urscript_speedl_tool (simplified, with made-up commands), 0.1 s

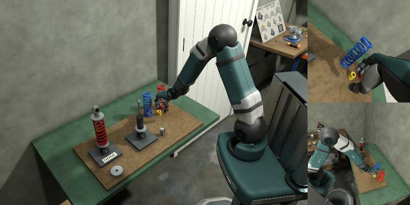R 24 847 1064, -5 100 6, -60 -8 80, 41, tips 15 19 125, 21 75 126, 4 75 125. Base. Camera 928, -1 60 80, 100 2 0

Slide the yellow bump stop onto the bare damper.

speedl(in_tool([-0.005, 0.062, 0.044, 0.00, 0.00, 0.00]), a=5)
rq_move(144)
set_thumb([0.000, 0.000, 0.000])
set_index([0.000, 0.000, 0.000])
set_middle([0.000, 0.000, 0.000])
set_base([0.000, 0.000, 0.00])
